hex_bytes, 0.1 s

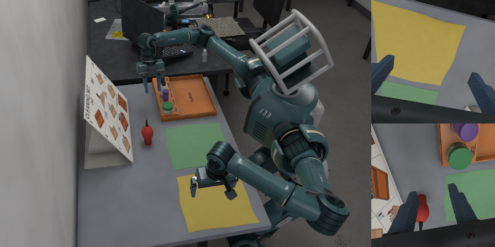R -123 938 1268, 8 97 -22, 95 -1 30, 44. L 99 921 716, -4 98 20, -98 0 -20, 110. Base. Camera 1107, 1 67 75, 100 -2 0

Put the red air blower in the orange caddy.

6E878183D7FA8217DA994800800800800800800000800800800
